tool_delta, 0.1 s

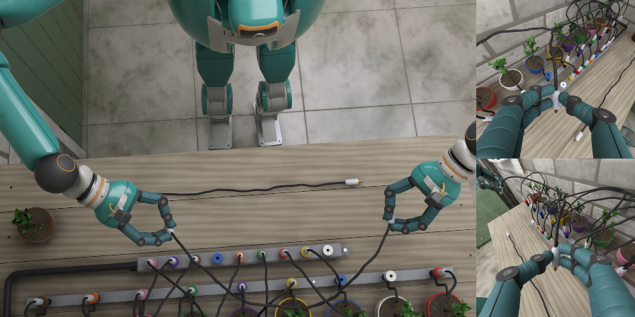R -139 999 136, 74 59 -33, -52 19 -83, 5, tips 0 -11 144, 12 11 146, -12 11 146. L 306 998 154, -51 72 -48, -73 -7 68, 5, tips 0 12 144, 12 -9 146, -12 -10 146. Base. Camera 1221, 0 96 27, 100 0 0

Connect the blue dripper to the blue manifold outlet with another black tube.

R517489534490527503495t500530479i500473485m500473485 L518505522508523493495t500469480i500526485m500527485
